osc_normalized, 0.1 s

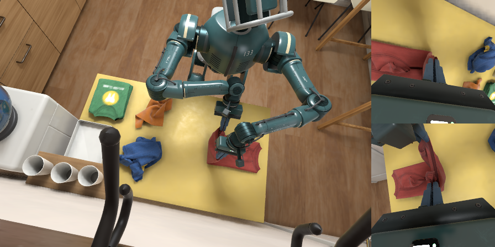R 414 24 923, 55 3 -84, -1 -100 -4, 3. L 546 25 921, 27 -20 -94, -1 -98 20, 3. Base. Camera 735 -144 1796, -33 0 -94, -17 98 6

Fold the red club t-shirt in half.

[0.002, 0.087, 0.001, 0.011, 0.000, -0.001, 1.00, 0.002, 0.089, 0.000, -0.019, -0.005, 0.000, 0.96, 0.000, 0.000, 0.000]
